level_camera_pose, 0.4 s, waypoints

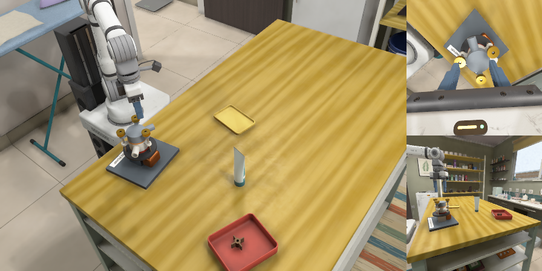R -271 796 949, 1 100 -1, 32 -1 -95, 54. Camera 1025, -5 70 71, 100 7 0
R432699487501600499532499405054

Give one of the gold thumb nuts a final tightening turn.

R428693497500600500582499443108
